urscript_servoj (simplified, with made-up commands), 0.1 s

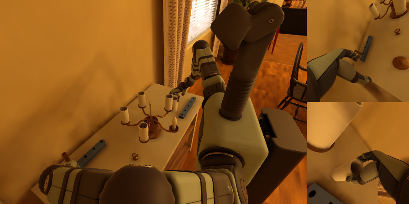R joints 147 53 -59 105 -37 7 -52, 313 -573 908, 0 0 -100, 96 -27 0, 45, tips 13 8 105, 20 66 106, 5 66 105, -8 34 50. L joints 150 33 7 104 0 -26 -62, 523 239 1090, -1 0 -100, -71 71 1, 63, tips 13 -1 105, 20 -77 105, 5 -77 105, -8 -34 55. Torso joints 793. Base. Camera 177 440 1642, 23 -77 -60, -96 -27 -2
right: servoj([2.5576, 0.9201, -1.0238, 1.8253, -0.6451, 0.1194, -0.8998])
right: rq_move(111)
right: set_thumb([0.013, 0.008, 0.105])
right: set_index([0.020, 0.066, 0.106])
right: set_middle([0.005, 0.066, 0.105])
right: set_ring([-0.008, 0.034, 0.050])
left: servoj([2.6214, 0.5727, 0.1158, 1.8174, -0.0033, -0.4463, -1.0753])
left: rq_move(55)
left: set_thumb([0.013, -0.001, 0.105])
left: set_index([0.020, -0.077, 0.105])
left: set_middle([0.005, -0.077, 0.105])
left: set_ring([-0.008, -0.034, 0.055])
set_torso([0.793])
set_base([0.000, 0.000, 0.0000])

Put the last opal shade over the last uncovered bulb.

right: servoj([2.6148, 0.8250, -1.0993, 1.8694, -0.6754, 0.0776, -0.8609])
right: rq_move(157)
right: set_thumb([0.013, 0.023, 0.104])
right: set_index([0.019, 0.059, 0.105])
right: set_middle([0.005, 0.058, 0.104])
right: set_ring([-0.008, 0.034, 0.049])
left: rq_move(54)
set_base([0.000, 0.000, 0.0003])
